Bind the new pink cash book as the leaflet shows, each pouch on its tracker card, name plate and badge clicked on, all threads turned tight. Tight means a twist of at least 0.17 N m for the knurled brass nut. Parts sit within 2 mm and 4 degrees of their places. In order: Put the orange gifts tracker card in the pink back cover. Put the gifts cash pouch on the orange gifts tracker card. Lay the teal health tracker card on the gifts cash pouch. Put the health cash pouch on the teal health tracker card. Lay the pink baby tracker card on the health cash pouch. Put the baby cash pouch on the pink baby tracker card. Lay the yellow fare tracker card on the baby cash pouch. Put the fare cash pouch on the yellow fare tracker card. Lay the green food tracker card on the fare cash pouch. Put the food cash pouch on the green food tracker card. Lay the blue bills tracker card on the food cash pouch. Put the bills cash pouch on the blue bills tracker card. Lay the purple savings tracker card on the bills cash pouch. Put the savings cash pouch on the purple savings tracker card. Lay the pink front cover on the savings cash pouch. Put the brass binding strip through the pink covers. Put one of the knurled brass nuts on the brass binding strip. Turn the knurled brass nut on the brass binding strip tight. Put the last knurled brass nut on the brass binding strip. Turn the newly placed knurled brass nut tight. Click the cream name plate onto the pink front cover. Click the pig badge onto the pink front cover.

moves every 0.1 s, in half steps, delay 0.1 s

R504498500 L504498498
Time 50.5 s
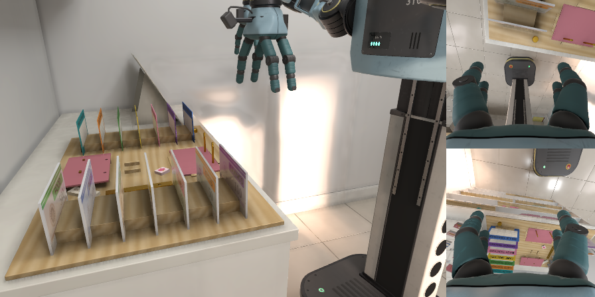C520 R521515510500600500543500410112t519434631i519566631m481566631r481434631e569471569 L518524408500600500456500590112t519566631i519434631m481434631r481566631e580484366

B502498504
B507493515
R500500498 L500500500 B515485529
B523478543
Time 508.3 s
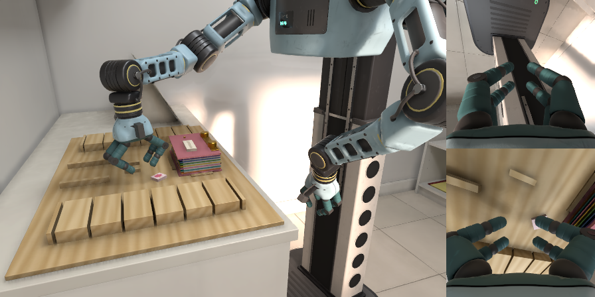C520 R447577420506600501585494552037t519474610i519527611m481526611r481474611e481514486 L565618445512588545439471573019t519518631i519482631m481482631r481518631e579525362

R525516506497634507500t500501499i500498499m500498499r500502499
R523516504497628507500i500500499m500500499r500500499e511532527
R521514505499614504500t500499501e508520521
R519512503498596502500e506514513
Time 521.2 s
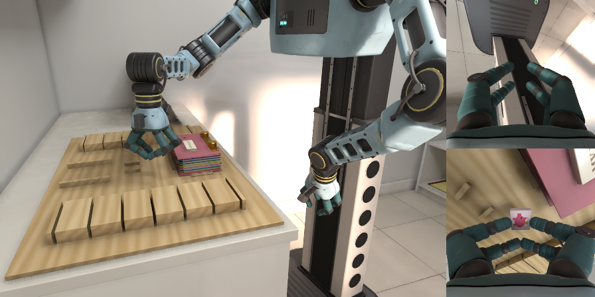C520 R454574429499600496599501484022t519481608i519519608m481506608r481493608e477520505 L565618445512588545439471573019t519518631i519482631m481482631r481518631e578524362

R516494560502366498500
R516494560502366500500
R516494560500366500500e483484558
R516492560500366500500
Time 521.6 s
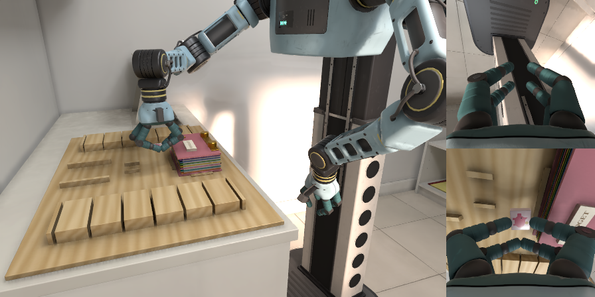C520 R456573437501600497587500549022t519481608i519519608m481506608r481493608e474518512 L565618445512588545439471573019t519518631i519482631m481482631r481518631e578524362

R516492560500366500500
R518492560502366500500
R518494560502368500500
R518494560502368498500
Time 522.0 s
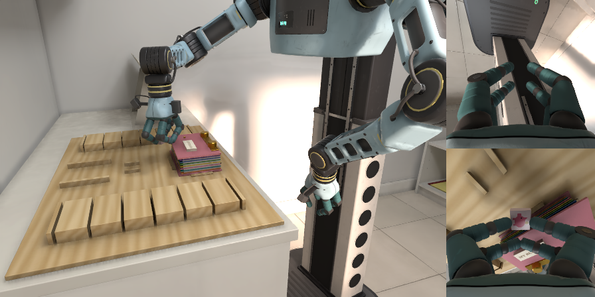C520 R459572447503600499528500596022t519481608i519519608m481506608r481493608e471514522 L565618445512588545439471573019t519518631i519482631m481482631r481518631e579525362

R516494560502368498500
R516492560500366498500
R516492558500366500500
R518494558500366500500
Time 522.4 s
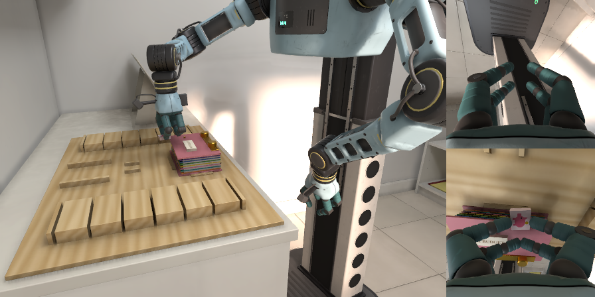C520 R462571459503600502445500584022t519481608i519519608m481506608r481493608e470508533 L565618445512588545439471573019t519518631i519482631m481482631r481518631e578525362

R518494558500368500500
R518492558502370500500
R517492556502374500500
R514494548502388500500
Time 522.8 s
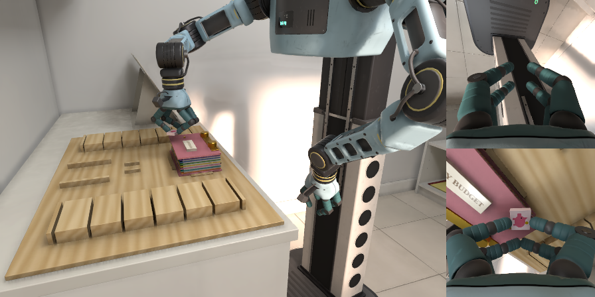C520 R464569468500600503403499524022t519481608i519519608m481506608r481493608e470503542 L565618445512588545439471573019t519518631i519482631m481482631r481518631e578525362

R513496540500408498500
R509496529500434498500
R507496519500456500500
R504498512502476500500
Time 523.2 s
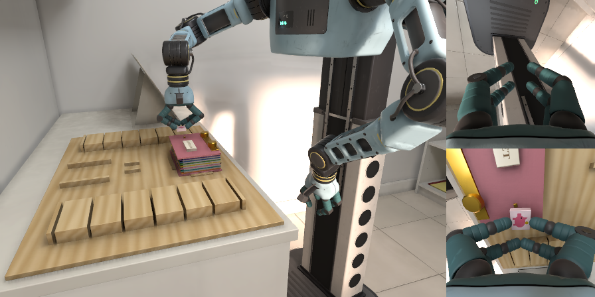C520 R466569474499600503402500479022t519481608i519519608m481506608r481493608e471500547 L565618445512588545439471573019t519518631i519482631m481482631r481518631e578525362

hold
hold
hold
R502498500500500500500
hold
